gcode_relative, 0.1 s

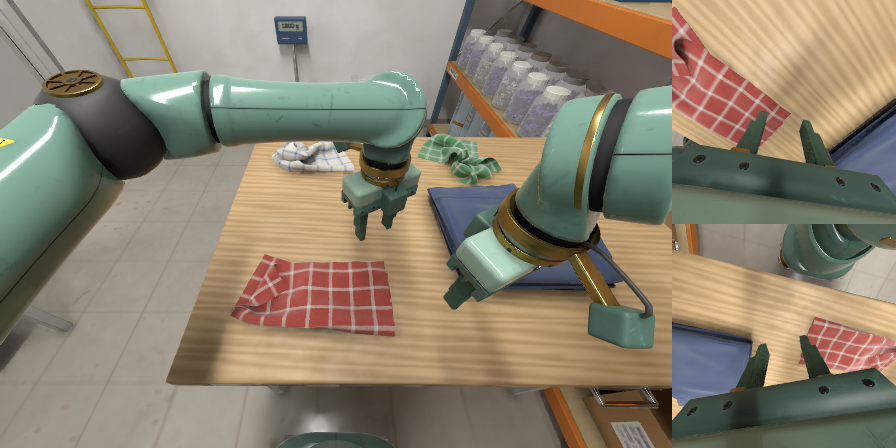R 339 -174 946, 4 2 -100, -43 90 0, 44. L 483 -69 899, -1 -1 -100, 47 -88 1, 47. Base. Head 0 50. Camera 196 0 1250, 64 0 -77, 0 -100 0

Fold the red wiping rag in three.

T1 G91 G1 X-1.0 Y-11.0 Z0.8 A-0.2 B0.5 C-1.3 S43.5
T2 G91 G1 X-3.8 Y-7.9 Z-1.1 A0.3 B0.1 C-2.1 S46.5
